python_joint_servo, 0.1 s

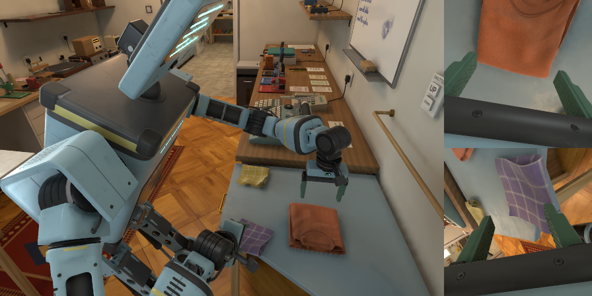R joints 52 48 -56 134 50 -52 86, 362 -60 810, 24 71 -66, -21 -63 -75, 65. L joints 95 13 -58 71 59 -105 -42, 597 96 870, 0 0 -100, -100 0 0, 100. Torso joints 394. Base. Camera 423 -556 1459, -18 82 -55, 98 19 -4
right.servo_j([0.902, 0.841, -0.972, 2.336, 0.872, -0.907, 1.497])
right.gripper.move(0.065)
left.servo_j([1.654, 0.225, -1.017, 1.247, 1.030, -1.840, -0.739])
left.gripper.move(0.100)
torso.move(0.394)
base.move(0.000, 0.000, 0.000)

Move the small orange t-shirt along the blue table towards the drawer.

right.servo_j([0.838, 0.917, -0.962, 2.320, 0.933, -0.727, 1.395])
left.servo_j([1.654, 0.225, -1.017, 1.246, 1.030, -1.841, -0.739])
